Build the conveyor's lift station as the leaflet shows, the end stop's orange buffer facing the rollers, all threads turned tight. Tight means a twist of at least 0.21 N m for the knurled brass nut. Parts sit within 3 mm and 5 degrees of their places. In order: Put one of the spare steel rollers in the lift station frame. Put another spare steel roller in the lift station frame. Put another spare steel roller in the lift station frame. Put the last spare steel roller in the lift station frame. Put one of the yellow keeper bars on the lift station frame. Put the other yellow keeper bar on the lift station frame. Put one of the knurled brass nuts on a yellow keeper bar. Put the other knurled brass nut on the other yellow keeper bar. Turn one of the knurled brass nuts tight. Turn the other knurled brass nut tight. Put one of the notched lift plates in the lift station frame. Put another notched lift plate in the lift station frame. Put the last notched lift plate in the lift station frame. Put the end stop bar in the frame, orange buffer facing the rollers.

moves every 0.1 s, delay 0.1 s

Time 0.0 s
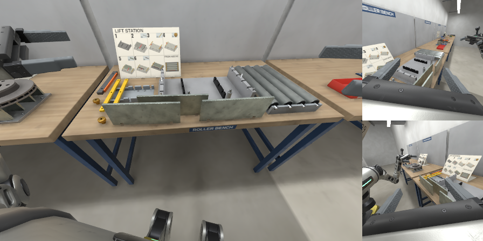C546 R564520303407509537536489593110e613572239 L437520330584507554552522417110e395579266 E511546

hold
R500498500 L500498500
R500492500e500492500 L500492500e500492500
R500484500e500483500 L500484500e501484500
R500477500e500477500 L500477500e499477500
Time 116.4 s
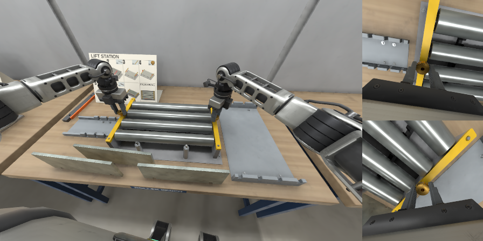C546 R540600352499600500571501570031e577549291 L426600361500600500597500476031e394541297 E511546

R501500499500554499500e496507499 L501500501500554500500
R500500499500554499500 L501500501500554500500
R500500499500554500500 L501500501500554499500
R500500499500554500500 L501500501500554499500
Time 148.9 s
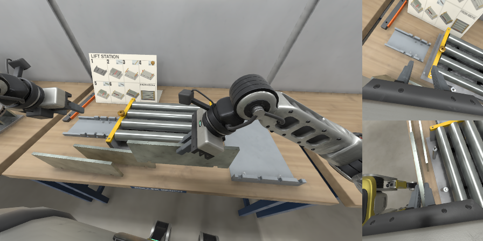C546 R498573297444583503507501600010e594558279 L405569329491583554599500516046e372523239 E511546

R484482546
R481490546 L500500500
R479495547500501500500
R478497547
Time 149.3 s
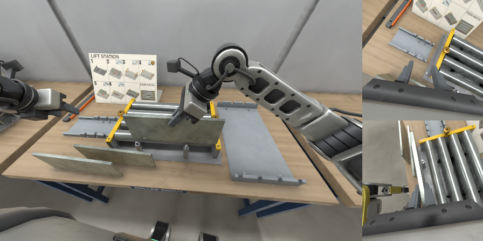C546 R490567316443582503507501600010e583552287 L403570328490584554598500518046e372522236 E511546

R479499546
R481507541
R484514535
R491518521501500500500
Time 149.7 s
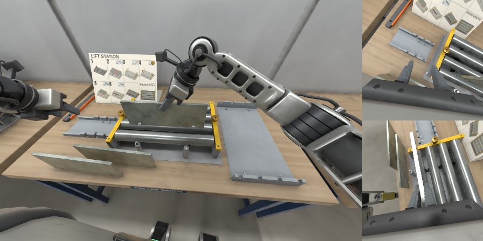C546 R482569335444583503508502600010e569547293 L403570328490584553598500518046e372522236 E511546

R497517509
R500511502
hold
hold
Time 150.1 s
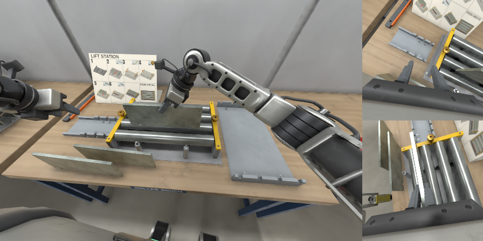C546 R480576339444583504508501600010e565549293 L403570328490584553598500518046e372522236 E511546

hold
hold
hold
R501497499
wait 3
R501504500500500501500
R500512500
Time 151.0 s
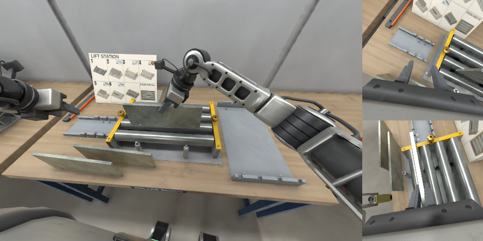C546 R480576339444583504508501600010e565549293 L403570328490584553598500518046e372522236 E511546

R501520499 L500500499
R500523499
R501524499
R501523500e498515495
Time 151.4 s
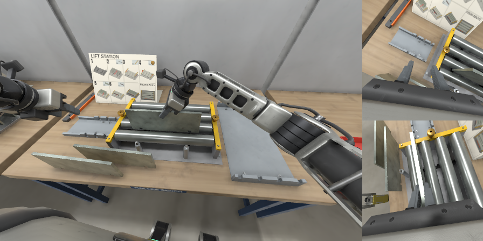C546 R480584339443582504508501600010e565554292 L403570328490584553598500518046e372522236 E511546

R501519500
R500513499
R500508499
R501508499
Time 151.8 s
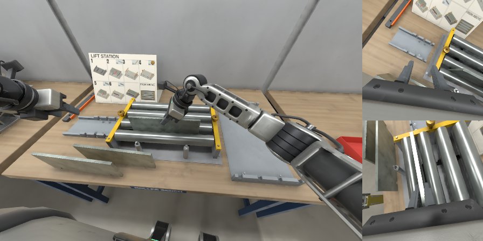C546 R480593339443582504508501600010e564559290 L403570328490584553598500518046e372522236 E511546

R501508500
R501508500
R501507500
R501507499
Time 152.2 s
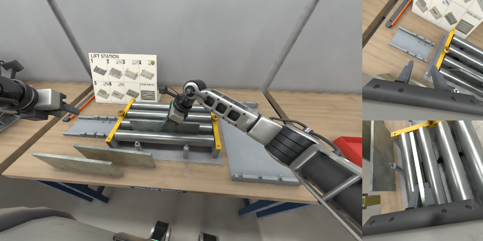C546 R480598339443582504508501600010e564561289 L403570328490584553598500518046e372522236 E511546

R501503500
hold
hold
R500497499
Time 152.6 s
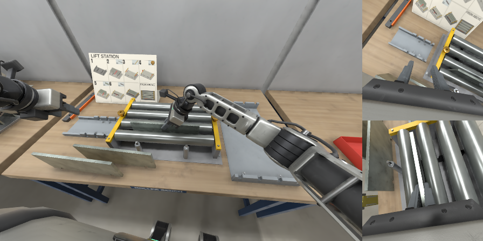C546 R480601339443582504508501600010e564562289 L403570328490584553598500518046e372522236 E511546

R500500499500500500512
hold
hold
hold
hold
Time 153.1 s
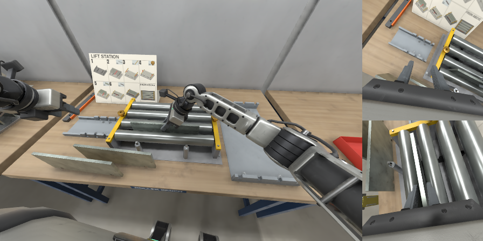C546 R480600339443582504507501600022e564562289 L403570328490584554598500518046e372522236 E511546

hold
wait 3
R500501501
hold
hold
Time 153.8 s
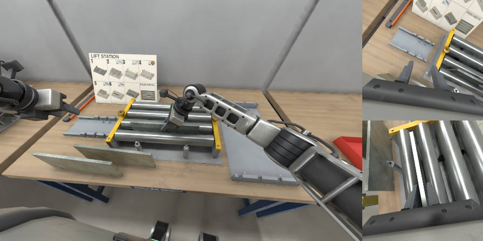C546 R480601339443582504508501600022e564562289 L403570328490584554598500518046e372522236 E511546

hold
R500490500
R500480500
R501468501500504500500
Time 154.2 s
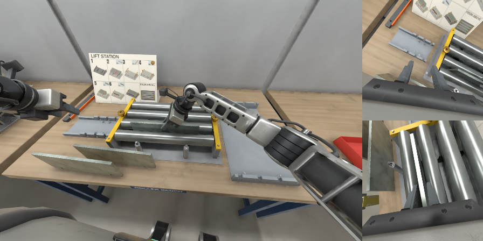C546 R480598339443582504508501600022e564561289 L403570328490584554598500518046e372522236 E511546

R501463502500508500508
R502470503501512500500
R503482503501515501500
R503490504500517501500
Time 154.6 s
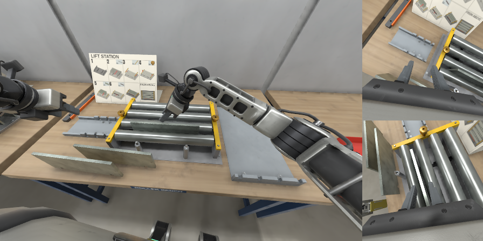C546 R480585340444582512521500598030e567556291 L403570328490584554598500518046e372522236 E511546

R503492505500517501500
R503492504501517501500
R504493504501517501500
R504493504500517501500
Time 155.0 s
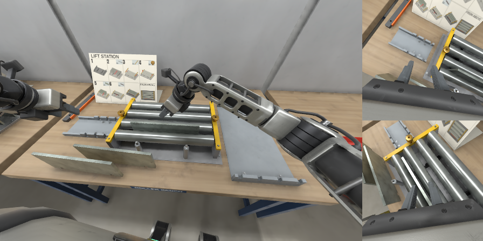C546 R482582342447581526545500589030e570555291 L403570328490584554598500518046e372522236 E511546

R504493504500516501500
R503495503501512500500
R502497502500508500500
R501498501500504500500
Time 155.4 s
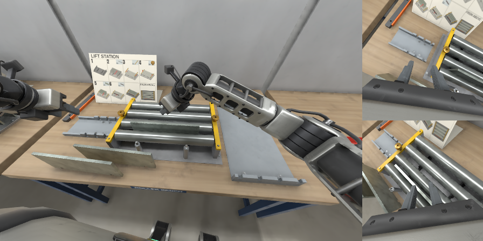C546 R483579343453580537562500578030e571554291 L403570328490584554598500518046e372522236 E511546

hold
hold
hold
B500500502
B500500510
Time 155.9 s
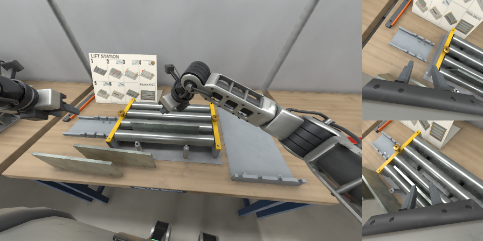C546 R484579344454580538564500577030e570554291 L403570328490584554598500518046e372522236 E511546

B500500522
R498500499 L499500499 B500500534
L499500499500499500500 B500500545
L499500499 B500500554
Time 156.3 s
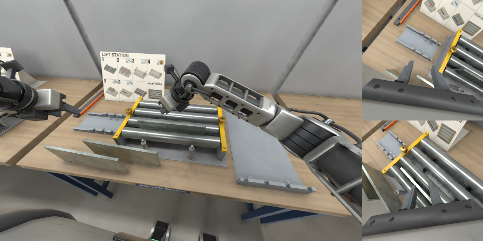C546 R483579343454580538564500577030e571554289 L403570328490584553598500518046e372522238 E511546

B500500562
B500500569
R499500500 L499500500 B500500575
B500500578
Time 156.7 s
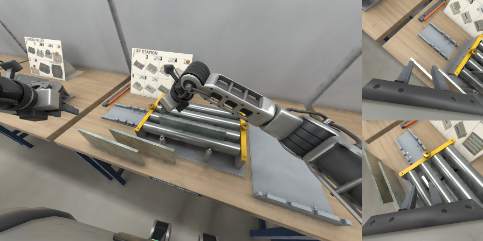C546 R483579343454580538564500577030e572554289 L403569328490584553598500519046e373522239 E511546

B500500579
B500500579
B500500577
B500500573
